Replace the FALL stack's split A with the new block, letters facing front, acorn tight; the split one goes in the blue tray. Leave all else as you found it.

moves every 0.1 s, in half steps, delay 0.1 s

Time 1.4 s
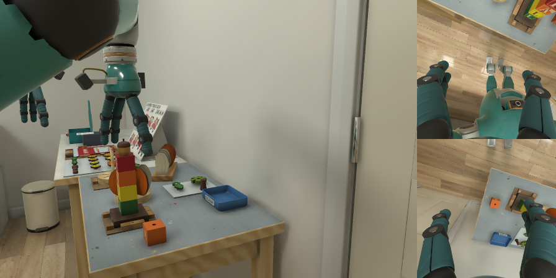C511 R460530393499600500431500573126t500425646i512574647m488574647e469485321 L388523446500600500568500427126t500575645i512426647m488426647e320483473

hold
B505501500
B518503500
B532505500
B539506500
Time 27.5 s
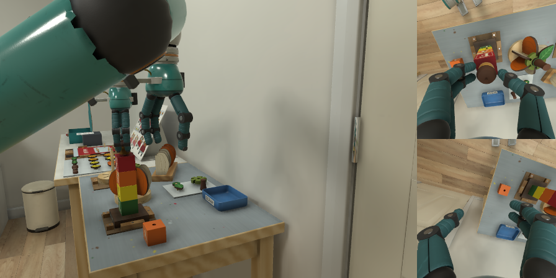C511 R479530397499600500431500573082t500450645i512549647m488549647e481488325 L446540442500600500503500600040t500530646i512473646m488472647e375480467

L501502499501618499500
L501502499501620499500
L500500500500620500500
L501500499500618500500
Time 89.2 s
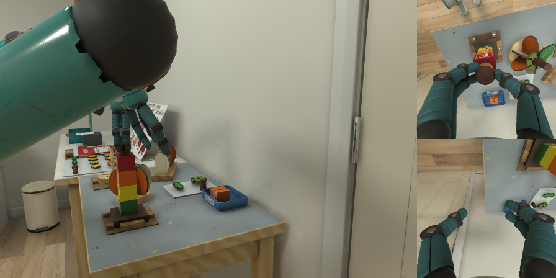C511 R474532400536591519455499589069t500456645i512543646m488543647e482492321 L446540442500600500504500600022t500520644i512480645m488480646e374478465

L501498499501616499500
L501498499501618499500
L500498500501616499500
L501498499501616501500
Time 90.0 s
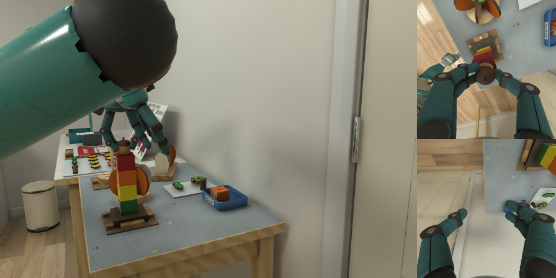C511 R474532399536591519455499589069t500456645i512543646m488543647e482492321 L446540441500600500600500491022t500520644i512481645m488480646e377487471

L500498497500616500500
L500498497500616500500
L499498499500616500500e504516507
L499498499499618499500
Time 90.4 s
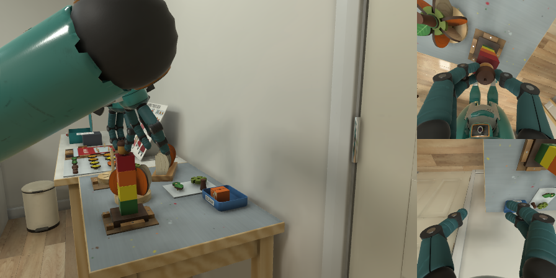C511 R474532400536591519455499589069t500456645i512543646m488543647e482492321 L446540441500600500548500412022t500520644i512481645m488480646e378492473

L499498499499616499500
L499500499500618500500
L499498501500618500500e504516504
L499498501500618500500
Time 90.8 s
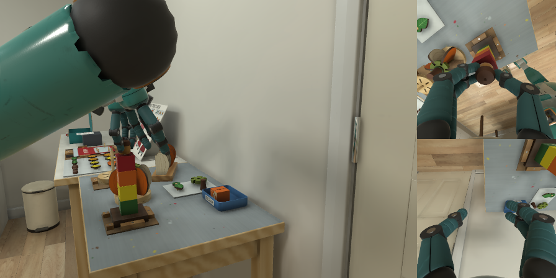C511 R474532400536591519455499589069t500456645i512543646m488543647e482491321 L446540441500600500474500403022t500520644i512481645m488480646e379495474

L499498501500616500500
L499498499500618500500
L499498501500616500500e501512504
L499498501500618500500
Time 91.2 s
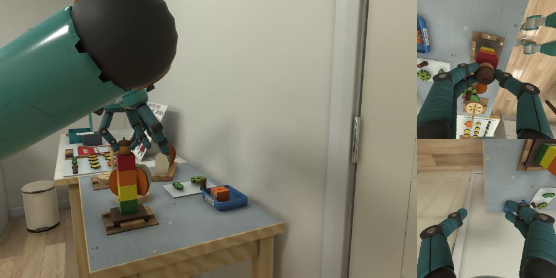C511 R474532400536591519455499589069t500456645i512543646m488543647e482492321 L445540441500600500405500468022t500520644i512481645m488480646e380500475

L499498501500608500500
L500498500500568503500
hold
L500498500500504500500
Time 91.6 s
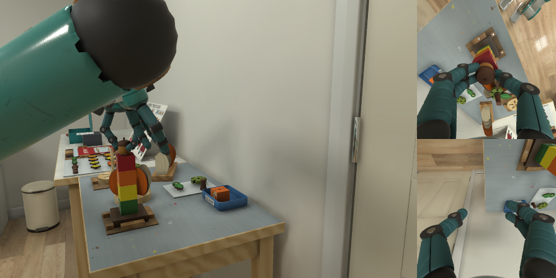C511 R474532400536591519455499589069t500456645i512543646m488543647e482492321 L445540441499600500402499519022t500520644i512481645m488480646e381502475

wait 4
L499496499
hold
hold
hold
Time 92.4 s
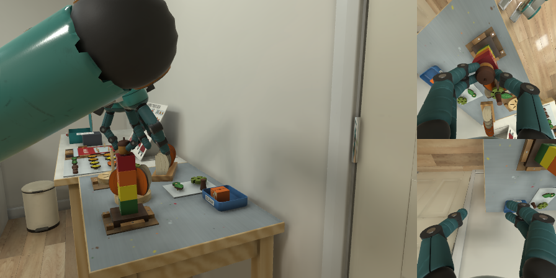C511 R474532400536591519455499589069t500456645i512543646m488543647e482492321 L445540441500600500402500519022t500520644i512481645m488480646e381502475

L500496500500504500500t500492498i500506499m500506499
L500496500500508500500t500501500i500501500m500501500
L500498500t500501500i500499500m500499500
L500498500500494500500t500502500i500497500m500497500
L500498500500450500500t500503499i500496499m500496499
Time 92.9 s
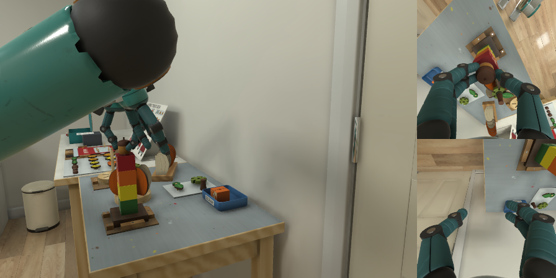C511 R474532400536591519455499589069t500456645i512543646m488543647e482492321 L445540441500600500402500522026t500522645i512479646m488479646e381502475

L499498499500406500500t500505500i500494500m500495500
L500500497499386501500t500505500i500494500m500495500e493478495
L500502497499380501500i500496501
L501500499500382500500
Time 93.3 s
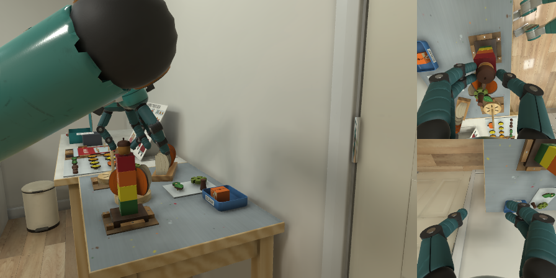C511 R474532399536591519455499589069t500456645i512543646m488543647e482492321 L445540441500600500406500465035t500527645i512474646m488474646e380499475

L501500499500382500500
L500500500500380500500
L501500501500380500500e492476494
L501500501500382500500
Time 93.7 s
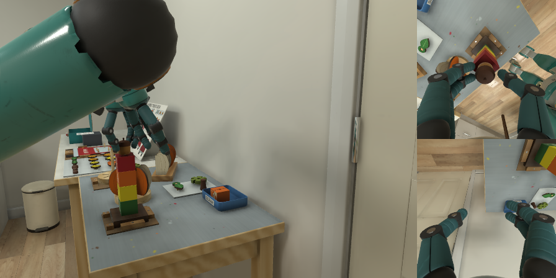C511 R474532399536591519455499589069t500456645i512543646m488543647e482492321 L445540441500600500468500405039t500529645i512472647m488473646e379496474

L503498500499382499500
L501500499499382499500
L500500500500380500500
L501502501500378500500e493476490
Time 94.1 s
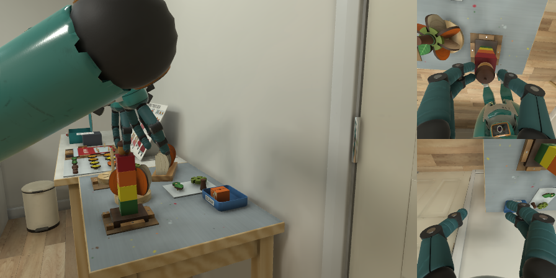C511 R474532400536591519455499589069t500456645i512543646m488543647e482492321 L446540441501600500562499422039t500529645i512472647m488473646e378490472

L501500501500380500500
L500498500500382500500
L500500503500382500500
L500500503500382500500e495474486
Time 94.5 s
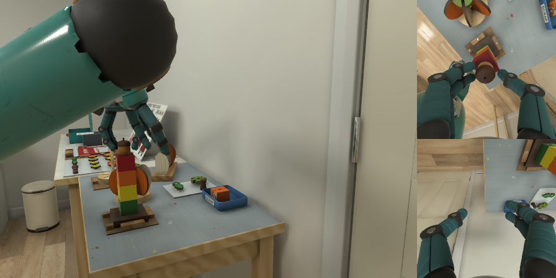C511 R474532399536591519455499589069t500456645i512543646m488543647e482492321 L446540441501600500600499500039t500529645i512472647m488473646e376486470

L499500501500380500500
L499498499500380500500
L500500500500380500500
L500500500499382499500e494472481
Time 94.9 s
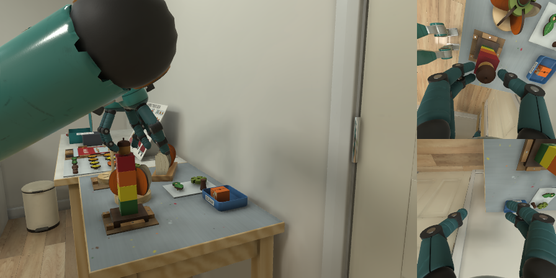C511 R474532399536591519455499589069t500456645i512543646m488543647e482492321 L446540442500600501563499578039t500529645i512472647m488473646e375480467

L499500501499380499500
L497500500500380500500
L497500500499382501500
L499500499499382501500e495474474
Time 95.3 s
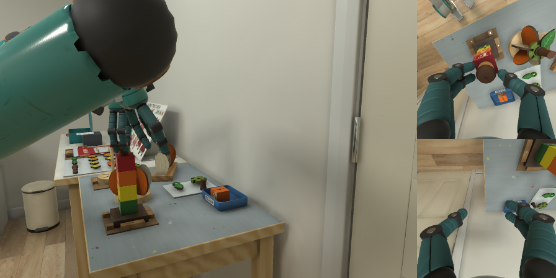C511 R474532399536591519455499589069t500456645i512543646m488543647e482491321 L446540442500600501490499599039t500529645i512472647m488473646e374476464

L499500499500388500500
L500500500500430500500
L500500500500476500500
L501500501500496500500
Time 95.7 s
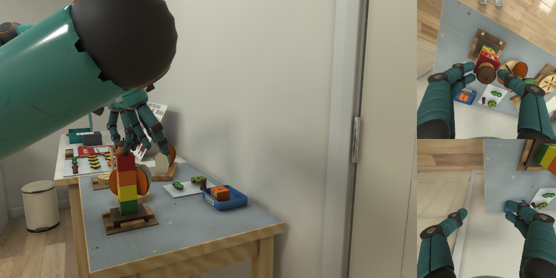C511 R474532399536591519455499589069t500456645i512543646m488543647e482492321 L445540441499600500425500566039t500529645i512472647m488473646e373471459

hold
Lt500497500i500504500m500503500
L499500499500504500500t500489500i500512500m500511500
L500500500500508500500i500512500
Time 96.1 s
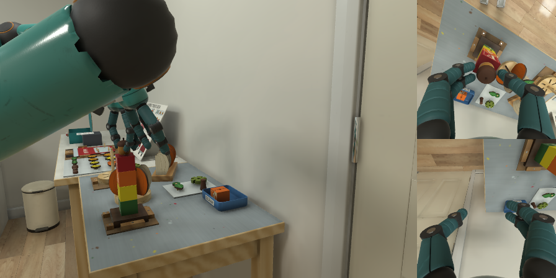C511 R474532399536591519455499589069t500456645i512543646m488543647e482492321 L446540442500600500424499565038t500528645i512473647m488473646e373471459

L499500501500510500500t500495500i500504500m500504500
L500500500500510500500t500498498i500500499m500500499
L500500500500510500500t500491496i500504497m500504498
L501500499500516500500t500486494i500510496m500510496
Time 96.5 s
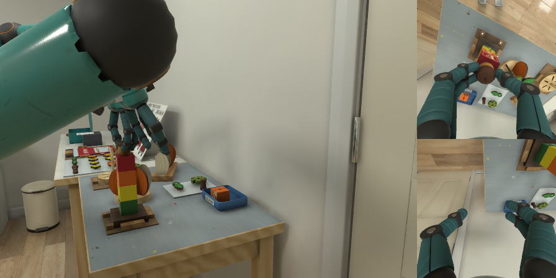C511 R474532400536591519455499589069t500456645i512543646m488543647e482492321 L445540442499600500429499571026t500523645i512479647m488479646e373472460

L501498499500554500500
L501498501500594500500t500485495i500512497m500512497e506534533
L501498501500612500500
L501498501500616500500i500512496
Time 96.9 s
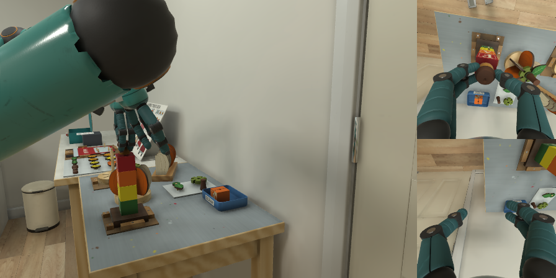C511 R474532399536591519455499589069t500456645i512543646m488543647e482492321 L446540441499600500461500592023t500520644i512481646m488480646e374475463

L501498501500616500500m500512496
L501498499500618500500
L501498499501618499500
L501498499501618499500
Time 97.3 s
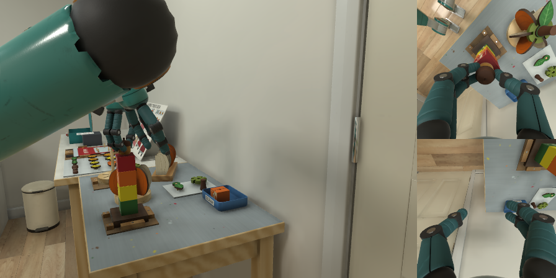C511 R474532399536591519455499589069t500456645i512543646m488543647e482492321 L446540442500600500545500589023t500520645i512481646m488480646e376482468

L501498499500616500500e505518509
L500498497500616500500
L500498497500618500500
L499498499500618500500e503512506
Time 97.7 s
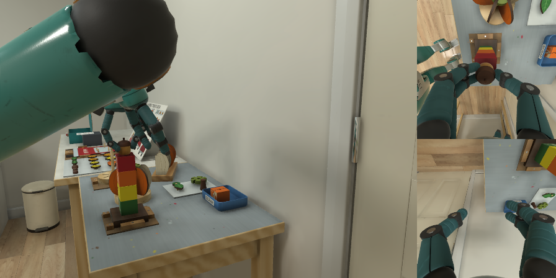C511 R474532399536591519455499589069t500456645i512543646m488543647e482492321 L446540441500600500599500512023t500520645i512481646m488480646e377488471

L499498499501616499500
L500498497501616499500
L500498497500616500500
L499498499500616500500e504516507
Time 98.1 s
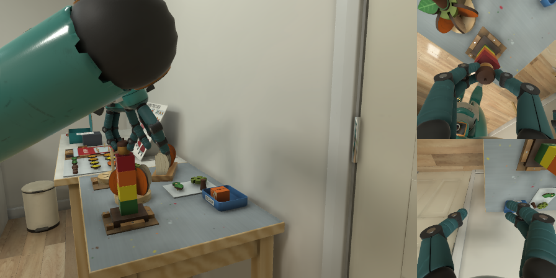C511 R474532399536591519455499589069t500456645i512543646m488543647e482492321 L446540441500600500574500432023t500520645i512481646m488480646e378492473

L497498500500616500500
L497498500500618500500
L500500500500616500500
L500498500500616500500e504516504
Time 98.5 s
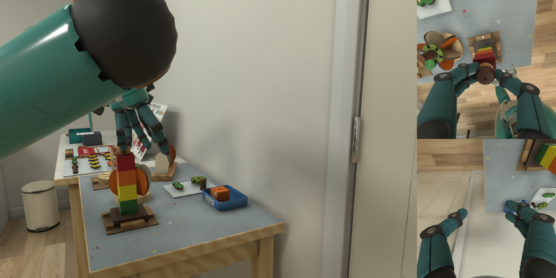C511 R474532399536591519455499589069t500456645i512543646m488543647e482492321 L446540441500600500507500400023t500520645i512481646m488480646e379495474

L499498501500618500500
L497498500500618500500
L497498500500616500500
L499498501501616501500e506512500
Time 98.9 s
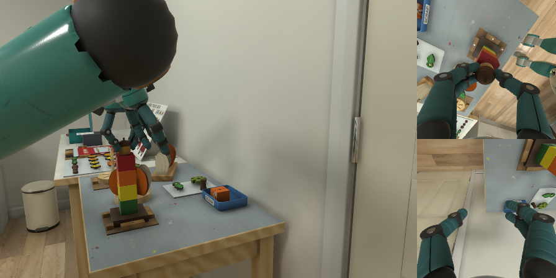C511 R474532399536591519455499589069t500456645i512543646m488543647e482492321 L445540441500600500421500439023t500520645i512481646m488480646e380500475

L500498500501618501500
L500498500500610500500
L500498500500568500500
L499498501500524500500
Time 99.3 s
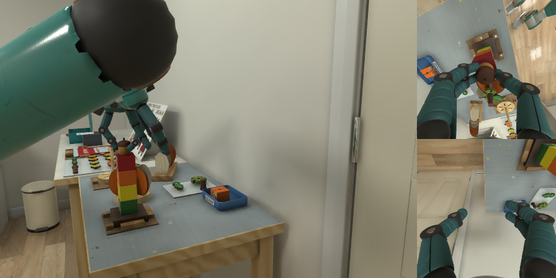C511 R474532399536591519455499589069t500456645i512543646m488543647e482492321 L445540441500600500401500515023t500520645i512481646m488480646e382502475

hold
L500498500
Lt500489496i500508498m500509497
L500498500500504500500t500496499i500503499m500503499
L500498500500508500500t500501500i500499500m500499500
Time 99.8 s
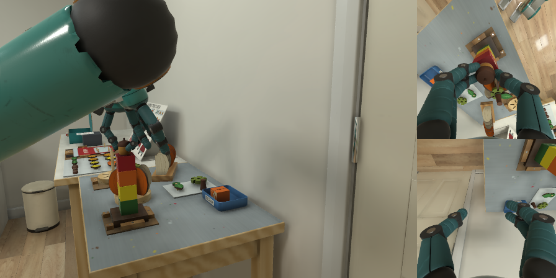C511 R474532400536591519455499589069t500456645i512543646m488543647e482492321 L445540441500600500402500519023t500520645i512481646m488480646e382503476

Lt500502500i500498500m500498500
L500498500500494500500t500503500i500497500m500497500
L500498500500450500500t500504500i500496500m500496500e496488498
L500500500500406500500t500506500i500494500m500495500
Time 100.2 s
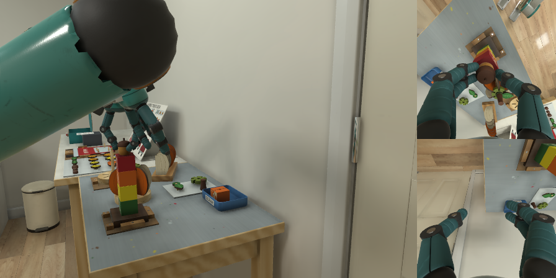C511 R474532399536591519455499589069t500456645i512543646m488543647e482492321 L445540441500600500401500516030t500524645i512478646m488477646e381502475

L500500497500386500500
L500500497500382500500t500503500
L501500499500380500500e492480497
L500500500500382500500i500499500m500499500
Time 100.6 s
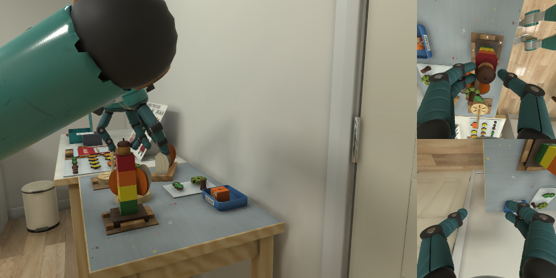C511 R474532399536591519455499589069t500456645i512543646m488543647e482492321 L445540441500600500416500445039t500529645i512473646m488473646e381499475

L501500499499380499500
L501500499499382499500
L500500500500382500500e495480494
L501500501500380500500
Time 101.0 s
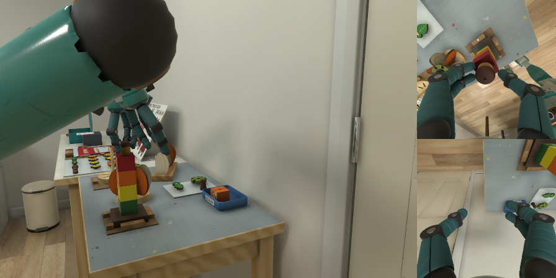C511 R474532399536591519455499589069t500456645i512543646m488543647e482492321 L446540441500600499489500401040t500529645i512472646m488472646e379496474

L503500500500380500500e495478491
L501500501500380500500
L500498500499380499500
L501500501499382499500e492476491
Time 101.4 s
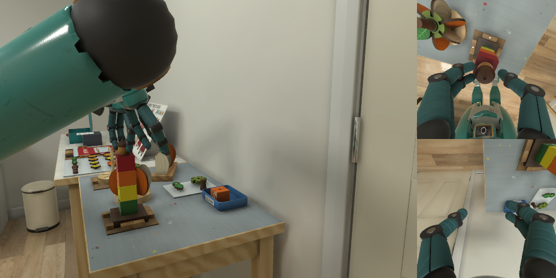C511 R474532399536591519455499589069t500456645i512543646m488543647e482492321 L446540441500600500579500438040t500529645i512472646m488472646e378490472

L501500501500382500500
L500500500500380500500
L500500500500380500500
L499500501500380500500e492474485
